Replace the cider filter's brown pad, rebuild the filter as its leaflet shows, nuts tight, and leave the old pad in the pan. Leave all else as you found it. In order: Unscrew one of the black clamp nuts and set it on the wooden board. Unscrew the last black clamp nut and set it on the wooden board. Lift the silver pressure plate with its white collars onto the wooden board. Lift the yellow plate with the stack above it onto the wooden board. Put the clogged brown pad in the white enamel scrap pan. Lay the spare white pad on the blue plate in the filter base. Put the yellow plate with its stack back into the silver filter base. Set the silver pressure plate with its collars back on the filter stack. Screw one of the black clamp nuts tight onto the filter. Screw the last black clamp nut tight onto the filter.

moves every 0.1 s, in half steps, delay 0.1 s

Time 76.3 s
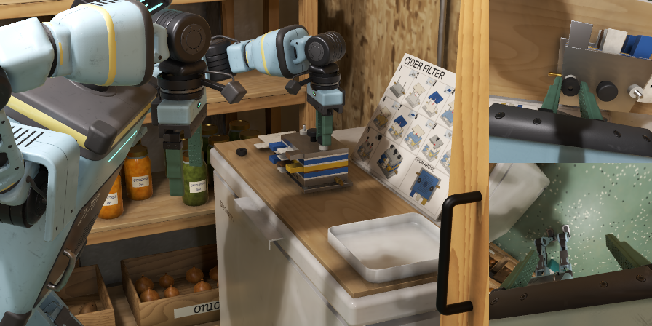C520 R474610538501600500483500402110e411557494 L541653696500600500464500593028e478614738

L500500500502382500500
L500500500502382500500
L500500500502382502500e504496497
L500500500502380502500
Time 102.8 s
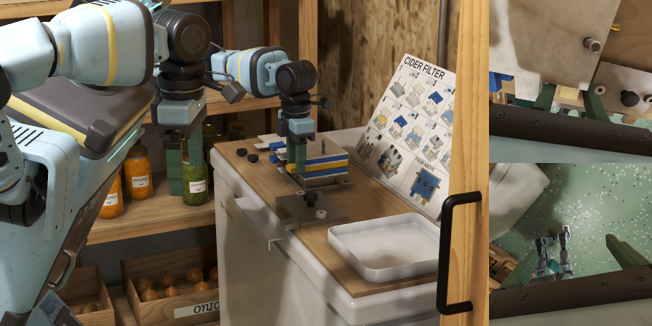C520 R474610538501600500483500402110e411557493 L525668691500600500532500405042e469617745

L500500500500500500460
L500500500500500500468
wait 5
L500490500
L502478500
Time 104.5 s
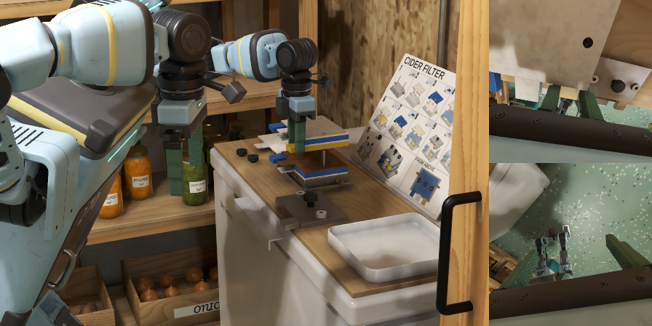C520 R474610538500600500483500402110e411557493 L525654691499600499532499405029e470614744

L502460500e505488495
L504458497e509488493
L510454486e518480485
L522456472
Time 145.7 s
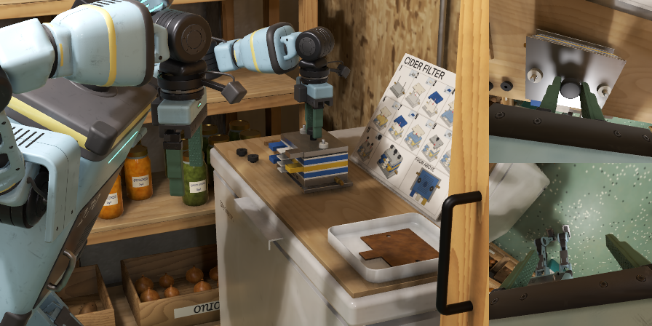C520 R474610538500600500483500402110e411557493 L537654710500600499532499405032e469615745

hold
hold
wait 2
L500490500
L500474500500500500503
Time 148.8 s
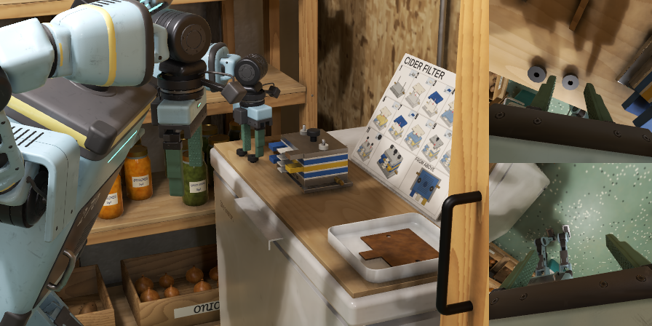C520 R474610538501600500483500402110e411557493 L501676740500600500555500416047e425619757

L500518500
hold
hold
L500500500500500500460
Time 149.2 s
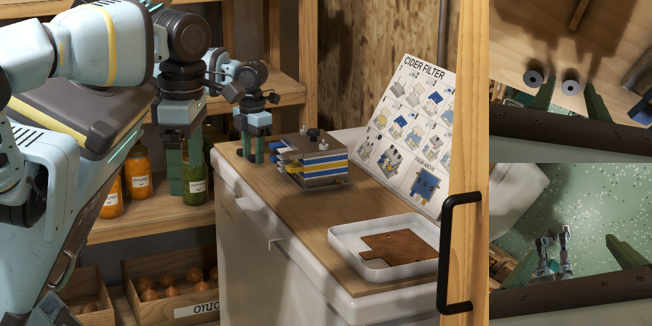C520 R474610538501600500483500402110e411557493 L501679740500600500555500416047e425619757

L500500500498500500460
L500502500498500500460
L500500500500500500470
hold
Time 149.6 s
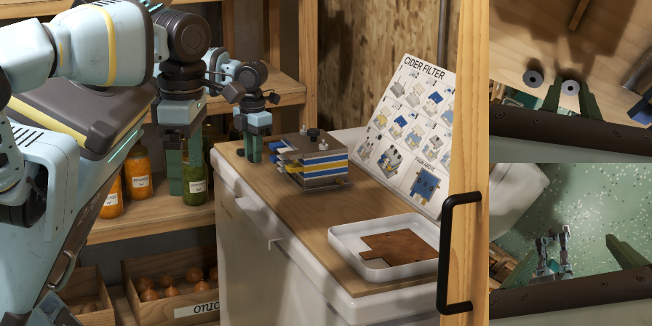C520 R474610538501600500483500402110e411557493 L500679740500600500555500416027e425619757

hold
L500490500500498500500
L500474498500494500500
L503452495500478500500
L509434491500460500500
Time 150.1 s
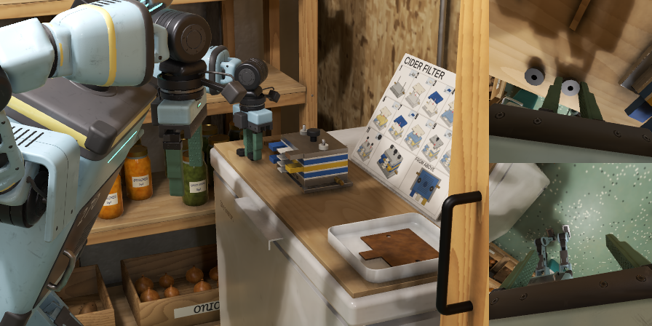C520 R474610538500600500483500402110e411557493 L500676740500600500557500418027e425619757

L521424478500446502500
L535422464500436502500
L549432450502434500500
L557444438502436500500
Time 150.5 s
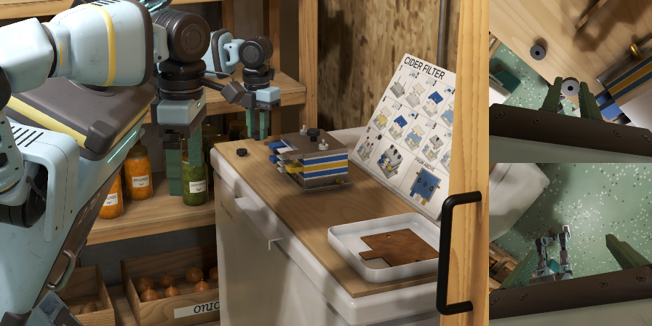C520 R474610538501600500483500402110e411557493 L505661735500600500583500445027e431618757

L562454432500438500500
L564460431500440500500
L564462431500440500500
Re500502500 L566462429500440500500e589482464
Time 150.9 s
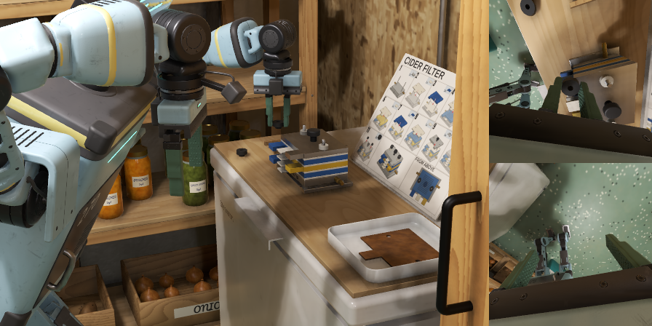C520 R474610538500600500483500402110e411557493 L518650721500600500599500488027e451616753

L566462429500440500500
L564462431502440498500
L558478434502444498500
L553496441500450500500
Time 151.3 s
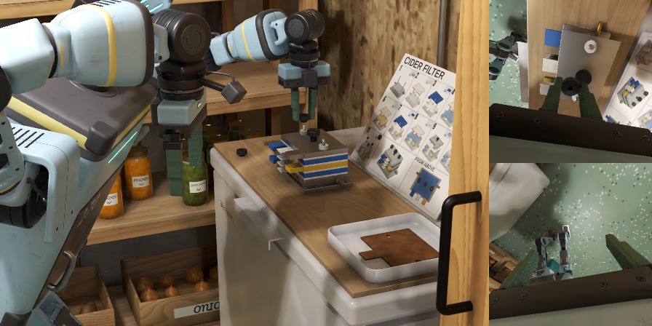C520 R474610538500600500483500402110e411557493 L532642706500600500594500533027e470612744

L538522460500466500500
L521538478500480500500
L509538491500490498500
L504528497
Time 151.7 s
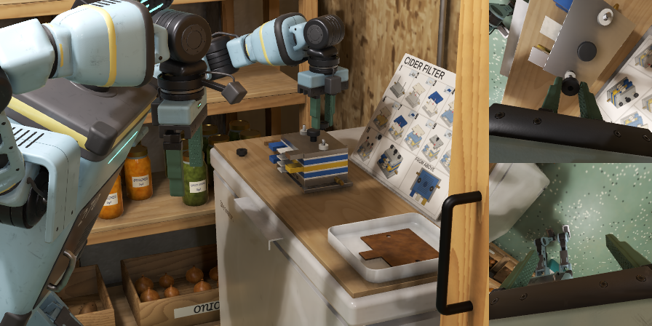C520 R474610538500600500483500402110e411557493 L541645696499600500582501557027e479612737

L500514500
L500504500
hold
hold
hold
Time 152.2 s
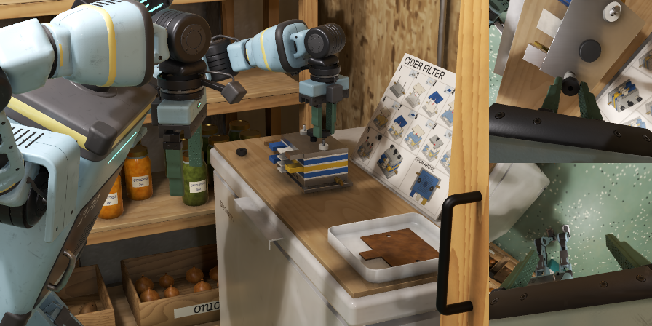C520 R474610538501600500483500402110e411557493 L541649696500600500581500558027e479614738

L498502500
hold
L498506500
L500508500
L500510500
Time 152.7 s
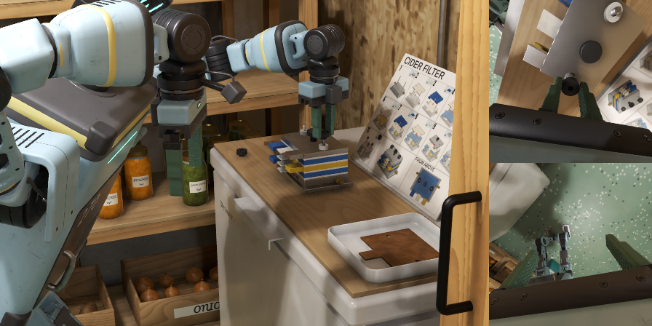C520 R474610538501600500483500402110e411557493 L541650696500600500581500558027e478614738

L500510500
L500512502
L500510502
hold
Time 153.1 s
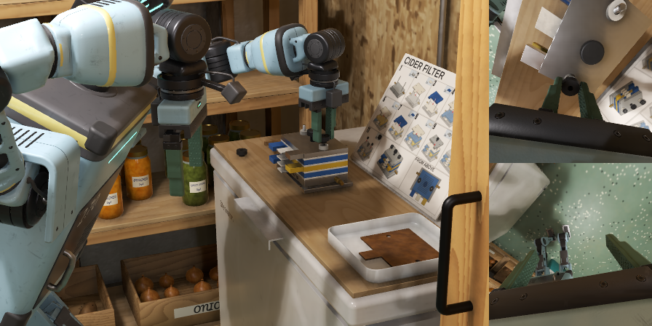C520 R474610538500600500483500402110e411557493 L541652696500600499581500558027e478615738

hold
hold
L500504502500548500500e500494500
L500504502500598500500
L498504502500618500500
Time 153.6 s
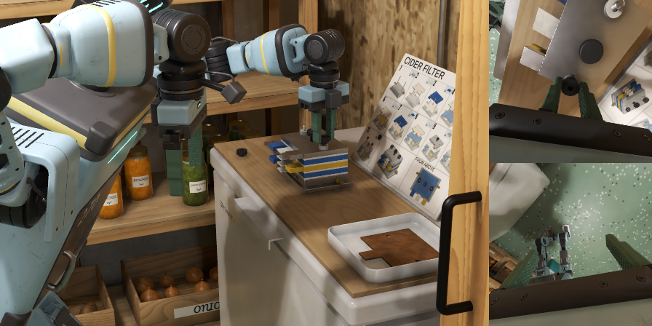C520 R474610538501600500483500402110e411557493 L541652696500600499589500546027e478614738

L498504502500620502500
L498504502500620502500e500498500
L498504502500620500500
L498504502500618500500
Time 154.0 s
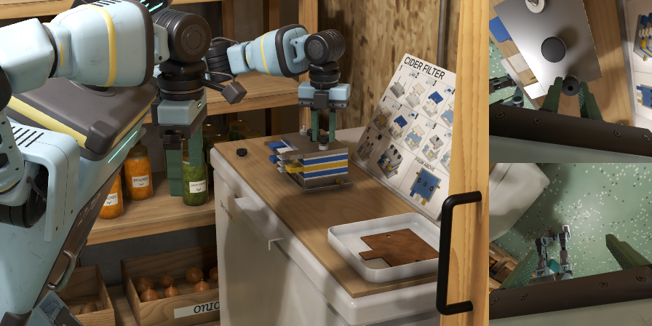C520 R474610538501600500483500402110e411557493 L541652696500600500592500461027e478614738

L498504502500618502500
L498504502500620502500e500498500
L498504502500620502500
L498504502500620502500
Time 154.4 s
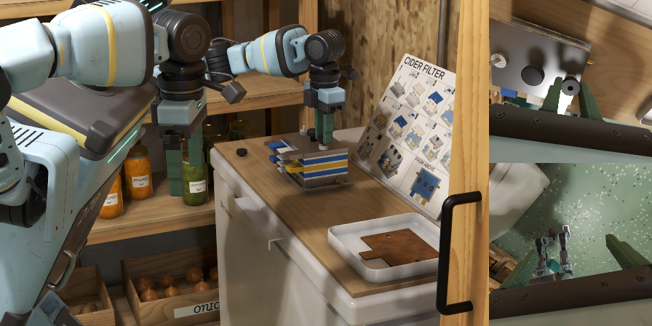C520 R474610538501600500483500402110e411557493 L541652696500600500529500404027e478615738

L498504502498620502500
L498504502500620502500e498496502
L498504502500620502500
L498504502498620502500
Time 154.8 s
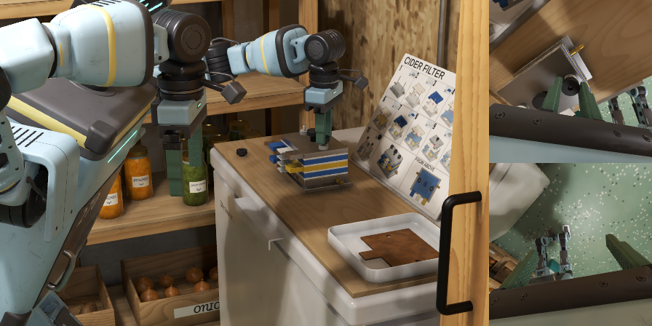C520 R474610538500600500483500402110e411557493 L541652696500600500444500417027e478614738

L499504504498620502500
L499504504500620500500
L499504504500620500500e496500503
L499504504500618502500
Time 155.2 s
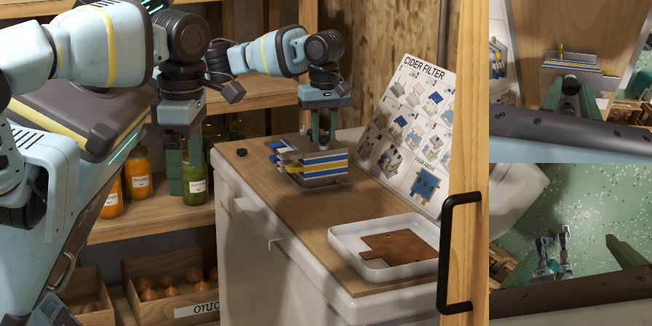C520 R474610538501600500483500402110e411558493 L541652696501600500400501491027e478615738

L499504504500618502500
L499504504500620502500e500502500
L499504504500620502500
L499504504500620502500
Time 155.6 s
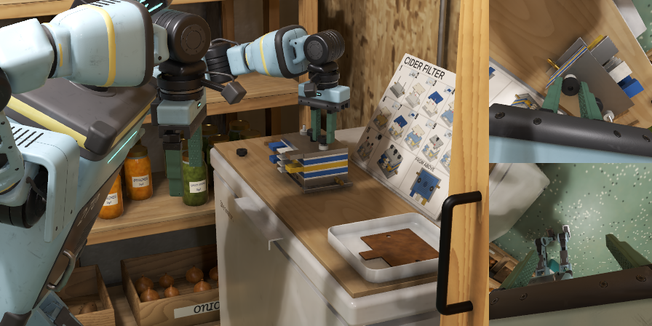C520 R474610538501600500483500402110e411557493 L541652696500600500430500571027e478615738

L500504502500620502500e500498500
L500504502500620502500
L500504502500612500510
L500504502500570500500
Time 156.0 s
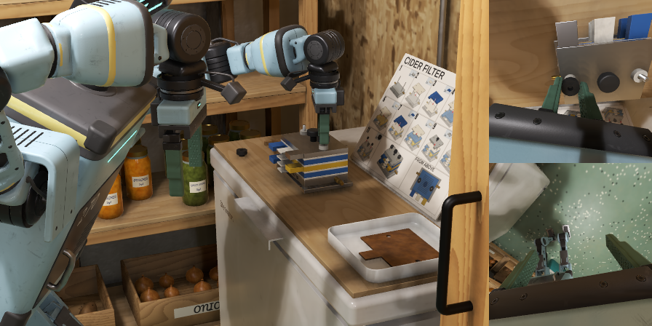C520 R474610538500600500483500402110e411557493 L541652696500600500511500599027e478615738

L500504502500526502500
hold
hold
hold
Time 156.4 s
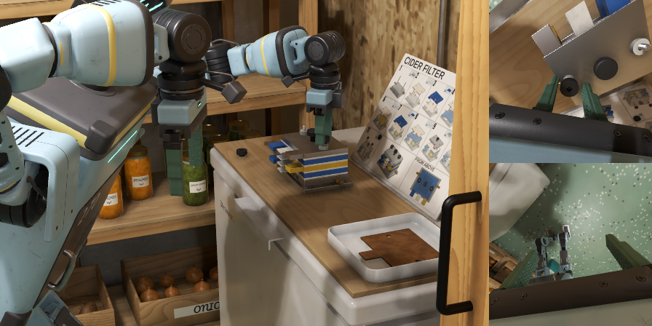C520 R474610538500600500483500402110e411557493 L541653696500600500541500591037e478616738

L500500500500452500500
L500500500500402500500e496494503
L500500500502382500500
L500498500502382500500
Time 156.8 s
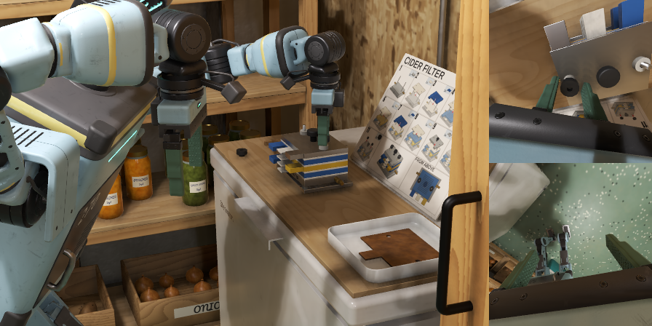C520 R474610538501600500483500402110e411557493 L541653696500600500507500600037e478616738

L500502500500382500500
L500500500500382500500e498496502
L500500500502382500500
L500498500502382500500
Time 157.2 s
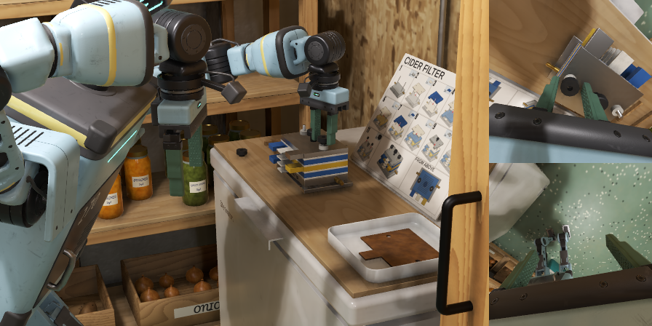C520 R474610538500600500483500402110e411557493 L541653696500600500427500569037e478615738

L500498500502382500500
L500502502502382500500e500496500
L500502500500382500500
L500500500500382500500
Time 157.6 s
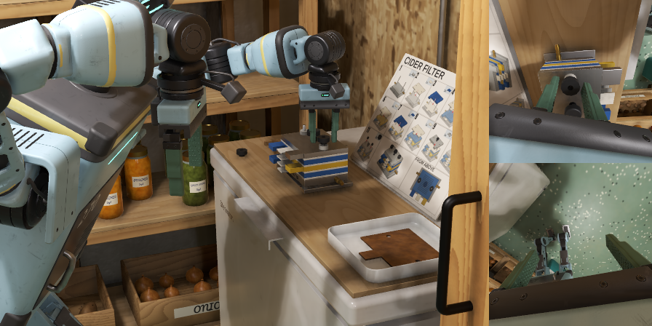C520 R474610538501600500483500402110e411558493 L541653696500600500401500487037e478615738

L500500500500382500500
L500500500502380500500e500496500
L498500500502380500500
L500500500500382500500
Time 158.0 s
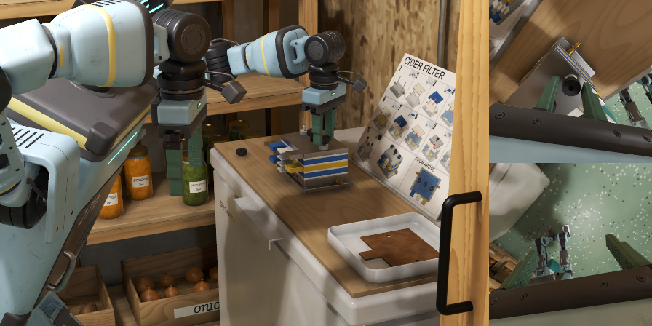C520 R474610538500600500483500402110e411557493 L541653696500600500448500415037e478615738

L500500500500382500500
L500500500500382500500e500494500
L500500500502382500500
L500500500502382500500
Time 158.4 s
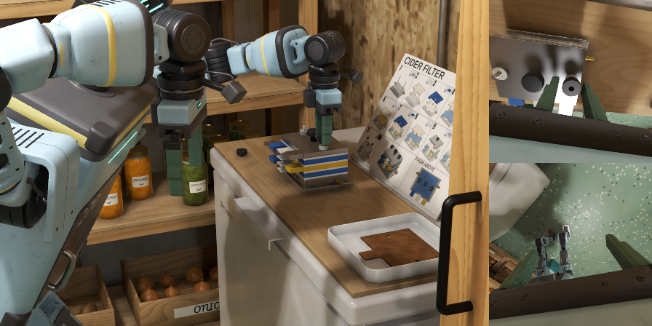C520 R474610538501600500483500402110e411557493 L541653696500600500533500405037e478615738

L500502500500382500500
L500500500500382500500e498494502
L500498500502382500500
L500498500502382500500
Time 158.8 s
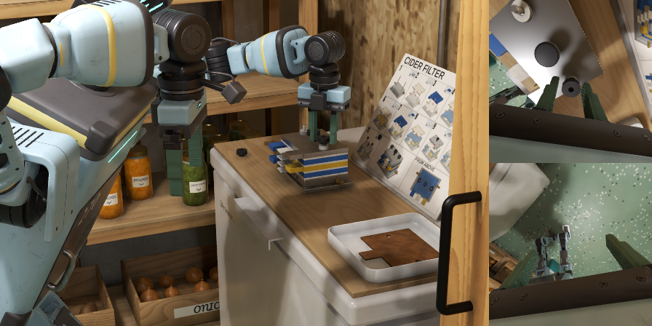C520 R474610538500600500483500402110e411557493 L541653696499600500594500465037e478614738

L500500500500382498500
L500502500500390498463
L500500500500432500500
L500500500500476500500
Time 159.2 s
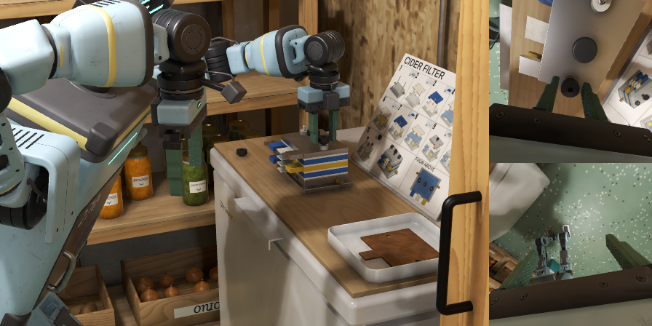C520 R474610538501600500483500402110e411558493 L541653696500600500587500549033e478615738

L500500500500496500500
L500500500500508500500
L500500500500548500500e500492500
L500500500500594500500
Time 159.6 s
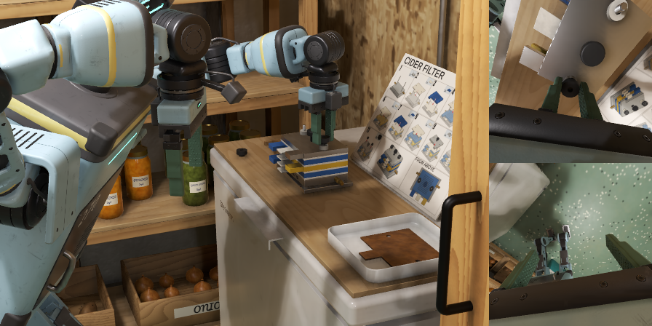C520 R474610538500600500483500402110e411558493 L541653696500600500583500556027e478615738

L500500500500614500500
L500500500500618500500
L500500498498618500500e500498500
L498500498498618502500
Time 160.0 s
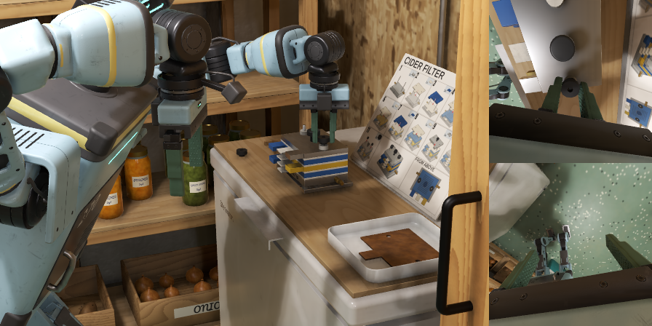C520 R474610538500600500483500402110e411558493 L541653696500600500598500482027e478615738

L498500498500618502500
L496500501500618500500
L496500501498620502500e500498500
L496500501498620502500
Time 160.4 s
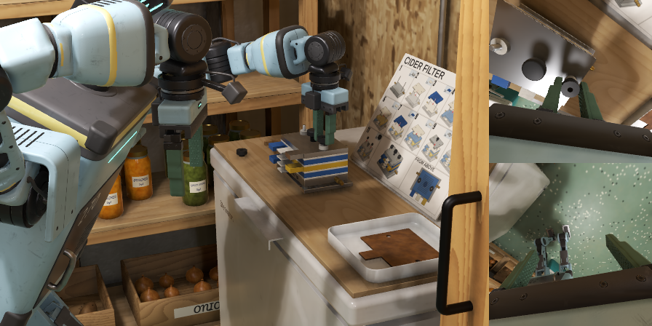C520 R474610538500600500483500402110e411557493 L541653696501600500549500413027e478615738

L496500501500618502500
L496500503500618502500
L496500503498618502500e498498502
L496500503500618502500
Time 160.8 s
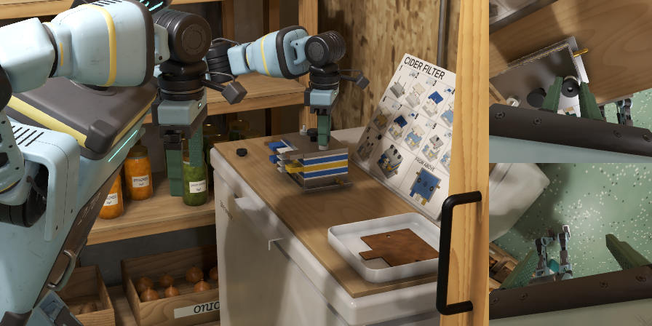C520 R474610538500600500483500402110e411557493 L541653696500600500463500407027e478615738

L497500505500618502500
L497500505500618502500
L497500505500618502500e496496503
L497500507498618502500
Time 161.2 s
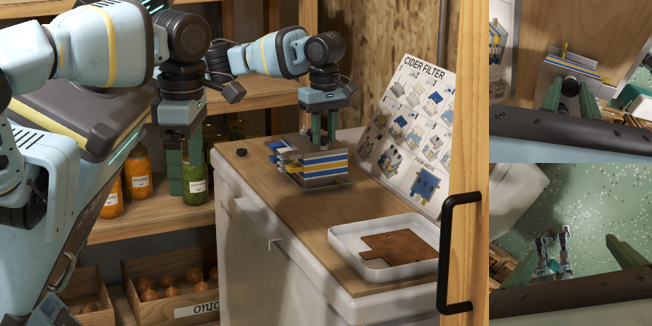C520 R474610538500600500483500402110e411558493 L541653695501600500405501470027e478616738

L499500506498618502500
L499500506500618502500
L501500506502618500500e500500500
L501500506500618500500
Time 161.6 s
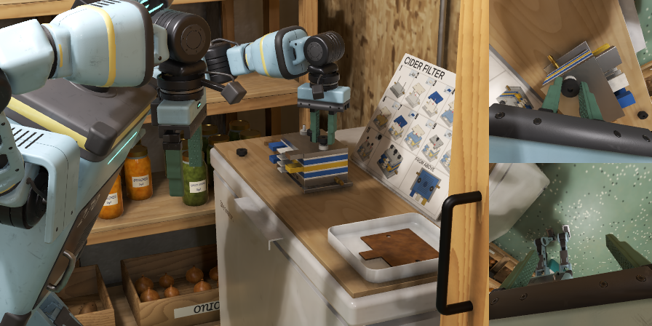C520 R474610538501600500483500402110e411557493 L541653695500600499417501555027e478616738

L501500506500618500500
L501500504500616500500e500496500
L503500504500616500500
L503500504500610500510
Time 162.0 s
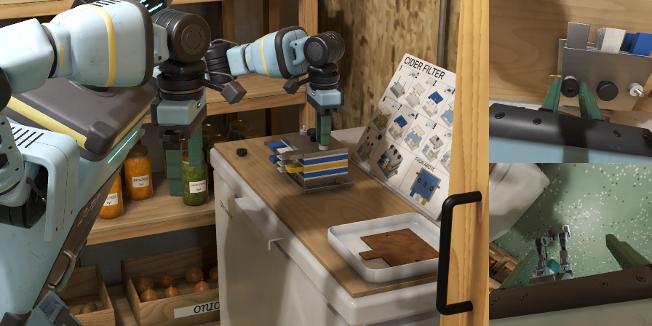C520 R474610538501600500483500402110e411557493 L541653696500600500490500599027e478616738

L502500502500570500500
hold
L500500500500504500500
hold
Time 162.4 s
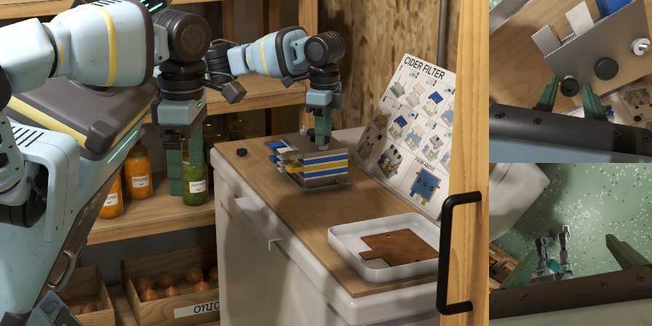C520 R474610538500600500483500402110e411557493 L541653696500600500542500591037e478616738

hold
L500500500500450500500
L500500500500402500500e500496500
L500500500500384500500
